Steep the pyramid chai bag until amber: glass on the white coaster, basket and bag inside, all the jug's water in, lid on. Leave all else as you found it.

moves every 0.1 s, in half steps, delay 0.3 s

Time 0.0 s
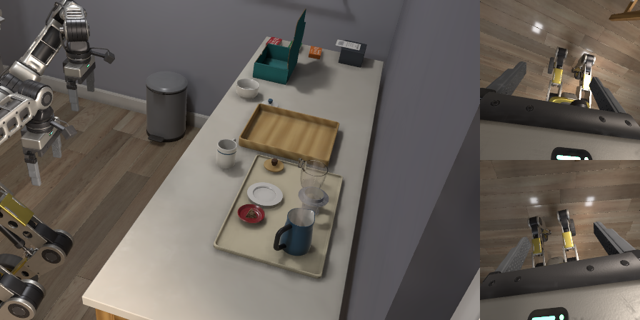C536 R396707508500600500487500401110e364665445 L402696580500600500486500401110e377657647

hold
R500496500 L500496500
R500482500e500482500 L500482500e500482500
R500466500e500464500 L500466500e500464500
R500454500e500454500 L500454500e500454500
R500448500e501454502 L500448500e499454498
R500448500e501456502 L500448500e499456498
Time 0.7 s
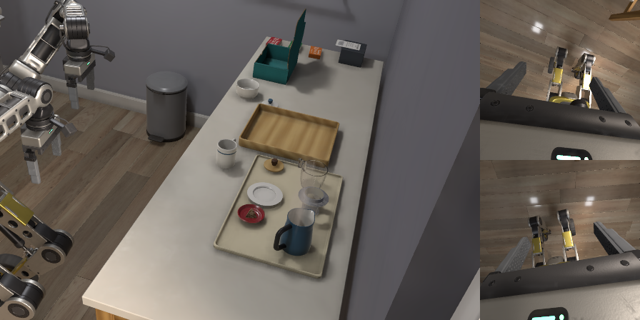C536 R396704508500600500487500401110e364664445 L402693580500600500486500401110e377656646

R500456500e500458500 L500456500e500458500
R500458500e500458500 L500458500e500458500
R500460500e500458500 L500460500e500458500
R500464500e500460500 L500464500e501460502
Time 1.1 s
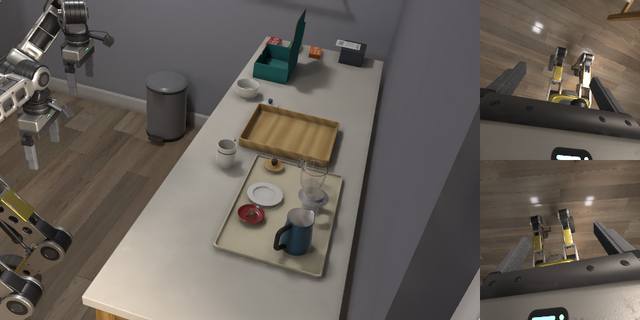C536 R396692508500600500487500401110e364652445 L402681580500600500486500401110e377644646

R500476500e501466498 L500476500e501466504
hold
hold
L500500500
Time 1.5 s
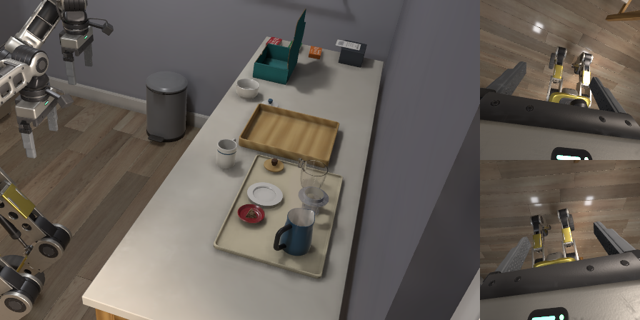C536 R396685508500600500487500401110e364645445 L402674580500600500486500401110e377637646

hold
hold
B502500502
B511500510
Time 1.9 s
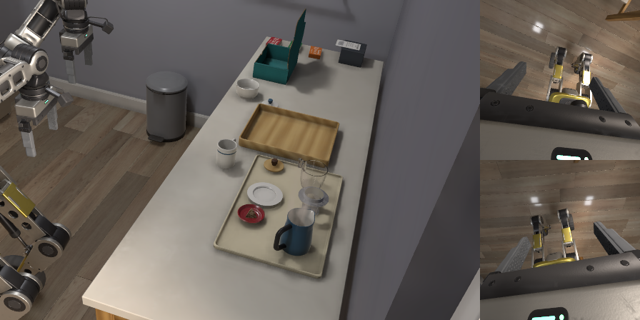C536 R396685508500600500487500401110e364643445 L402674580500600500486500401110e377635647

B525501524
L504502501 B540501538
B551502548
R502500501 B557503553
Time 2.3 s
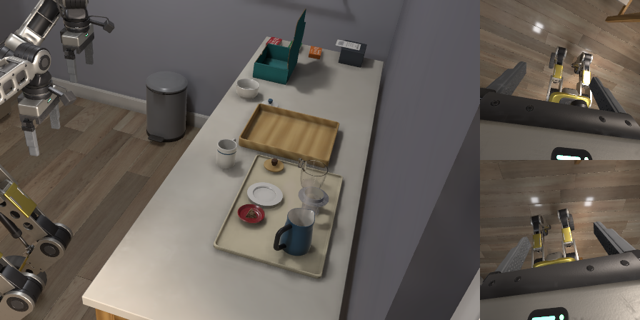C536 R399684509500600500489500401110e367643445 L403674582501600500488500401110e378635647

L501500502 B556503553
B550502548
B539501538
B525501524
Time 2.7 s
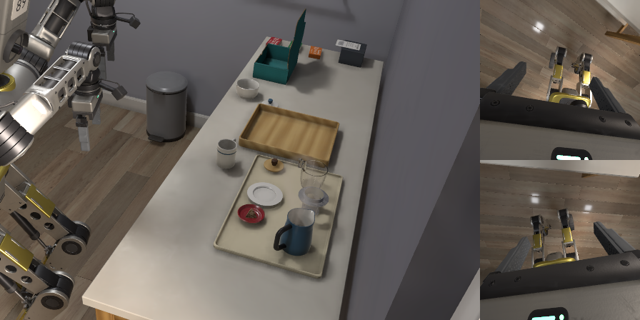C536 R430685522500600500505500400110e411643453 L423674594500600500505500400110e387635654

L498498499
L497498497 B502500495
B503500483
B508500472
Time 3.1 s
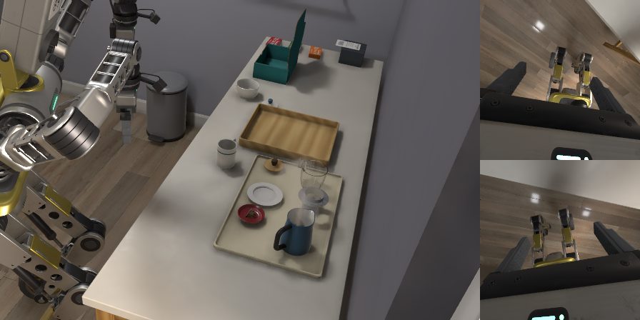C536 R445685529500600500513500401110e431643460 L432674601500600500513500401110e390635658

R504502499 B512500463
B515499454
B518499445
R499500498 L501500498 B521499437
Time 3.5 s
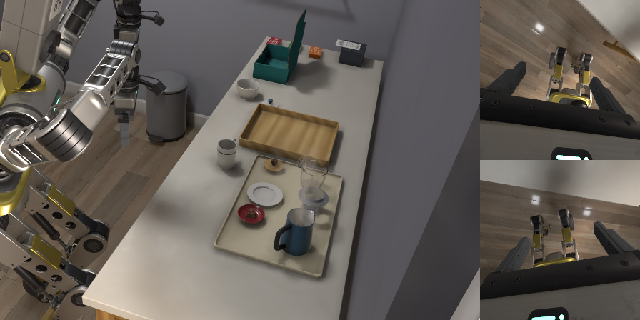C536 R445684525500600500507500400110e428643457 L436674596500600500507500400110e397635656

B523499431
B524498427
B524498424
B525498421
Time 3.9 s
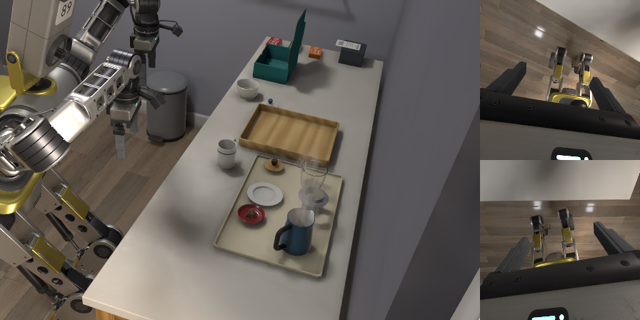C536 R447684508500600500487500401110e416643445 L453674580500600500487500401110e428635646

L500500500 B525498420
B525498421
R499500498 B524498424
B523499428
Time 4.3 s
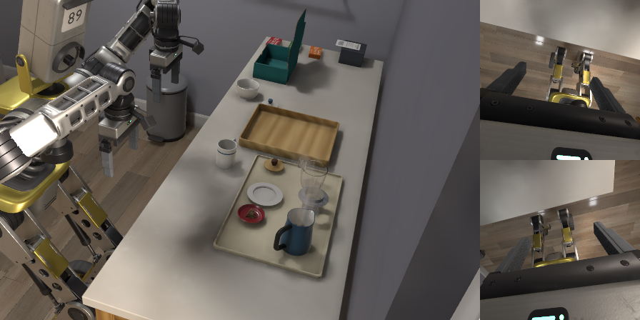C536 R446684492500600500467500406110e405643437 L467674561500600500467500406110e452635633

R500500500 B521499433
B519499440
B517499448
B514499457
